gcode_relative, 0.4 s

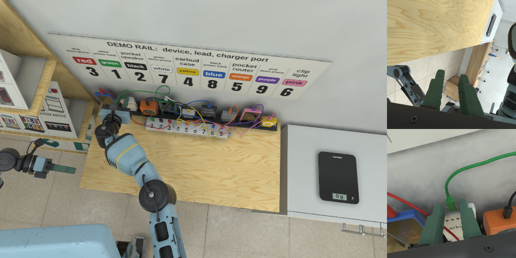R 738 99 164, 91 1 -42, 1 -100 0, 23. L 418 227 175, -1 -86 -51, 0 -51 86, 22. Base. Camera 343 -249 1123, 30 4 -95, 12 -99 0

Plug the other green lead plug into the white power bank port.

T1 G91 G1 X-63.2 Y-19.8 Z18.1 A0.0 B-0.1 C-0.8 S23.3
